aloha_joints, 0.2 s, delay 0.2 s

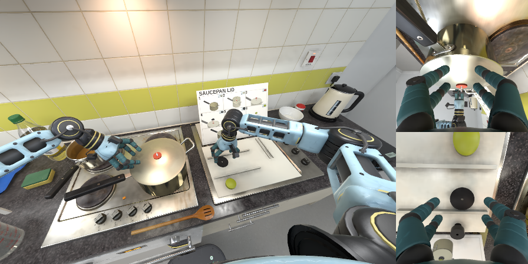R joints 69 56 -81 105 -104 84 139, 460 -239 84, 1 0 -100, 0 100 0, 77, tips 19 -47 131, 19 47 131, -19 47 131, -19 -46 131. L joints 84 57 -90 98 -65 65 31, 488 144 174, -2 -57 -82, 100 -4 0, 44, tips 19 30 131, 19 -30 131, -19 -30 131, -19 30 131. Torso joints 815. Base. Camera 133 -21 616, 68 -19 -71, -26 -97 0
[1.461, 0.986, -1.569, 1.707, -1.135, 1.130, 0.547, 0.39, 0.019, 0.030, 0.131, 0.019, -0.030, 0.131, -0.019, -0.030, 0.131, -0.019, 0.030, 0.131, 1.200, 0.982, -1.419, 1.837, -1.816, 1.464, 2.421, 0.69, 0.019, -0.047, 0.131, 0.019, 0.047, 0.131, -0.019, 0.047, 0.131, -0.019, -0.046, 0.131, 0.815, 0.000, 0.000, 0.000]

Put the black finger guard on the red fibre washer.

[1.461, 0.986, -1.569, 1.707, -1.134, 1.130, 0.547, 0.39, 0.019, 0.030, 0.131, 0.019, -0.030, 0.131, -0.019, -0.030, 0.131, -0.019, 0.029, 0.131, 1.154, 0.956, -1.443, 1.792, -1.850, 1.412, 2.412, 0.60, 0.019, -0.040, 0.131, 0.019, 0.041, 0.131, -0.019, 0.040, 0.131, -0.019, -0.041, 0.131, 0.815, 0.000, 0.000, 0.000]
